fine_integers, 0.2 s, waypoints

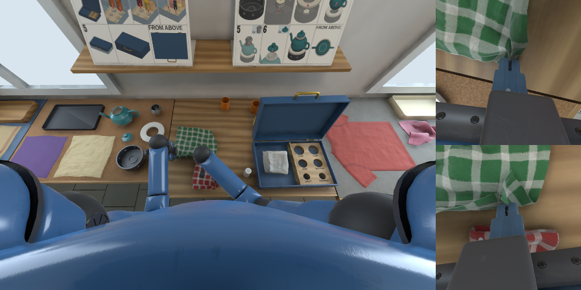R 424 65 35, 31 0 -95, 8 -100 3, 2. L 437 253 33, 14 0 -99, -99 0 -14, 2. Base. Head 0 63. Camera 93 0 847, 45 0 -89, 0 -100 0
42355,6457,3520,30823,1339,4874,227,43706,25320,3280,-21549,21450,-1473,186,0,0,0,18,10990

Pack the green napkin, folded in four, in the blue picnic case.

42316,7618,3513,30819,1328,4845,445,43618,26598,3239,-21540,21429,-1419,2,-1,6,1,22,10984
